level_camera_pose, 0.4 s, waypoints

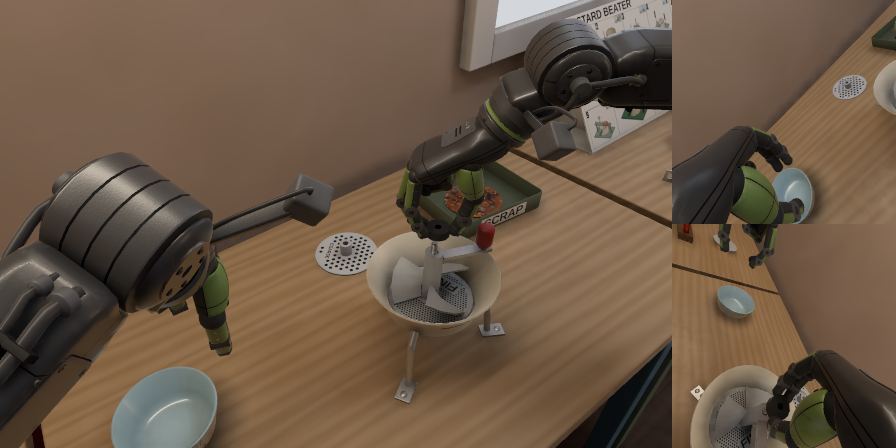R 97 369 446, -1 100 1, -98 -1 21, 22, tips 15 26 124, 24 63 125, 6 63 126, -10 43 56, -22 41 51. L -140 343 291, 1 100 0, 37 0 -93, 40, tips 15 -19 125, 24 -74 125, 6 -74 125, -10 -40 66, -21 -40 59. Base. Camera 590, -5 62 78, 100 7 0
R524592362499600501402499521022t500500500i500500500m500500500r500500500l500500500 L465586323501600500537500407040t500500500i500500500m500500500r500500500l500500500 B500500500

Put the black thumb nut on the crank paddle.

R524594362498600501402498521007t501511497i499495498m500494498l501499501
